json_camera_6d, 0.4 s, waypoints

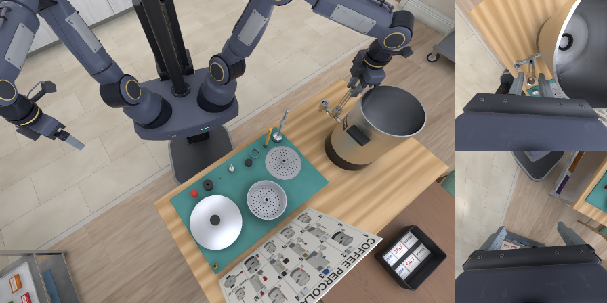R -494 -38 667, 3 41 91, 91 36 -20, 110. L 431 -214 760, 3 40 91, 6 91 -40, 31. Base. Camera 872, -3 -40 -91
{"right": {"position": [-0.494, -0.038, 0.667], "rotation": [0.413, -0.838, 0.356, 0.910, 0.365, -0.196], "gripper": 0.110}, "left": {"position": [0.431, -0.214, 0.760], "rotation": [0.998, -0.067, -0.008, 0.058, 0.913, -0.404], "gripper": 0.031}, "base": [0.000, 0.000, 0.000]}

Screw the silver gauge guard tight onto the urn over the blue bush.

{"right": {"position": [-0.494, -0.038, 0.667], "rotation": [0.413, -0.838, 0.356, 0.910, 0.365, -0.196], "gripper": 0.110}, "left": {"position": [0.431, -0.214, 0.760], "rotation": [0.796, -0.563, 0.220, 0.604, 0.722, -0.338], "gripper": 0.031}, "base": [0.000, 0.000, -0.001]}
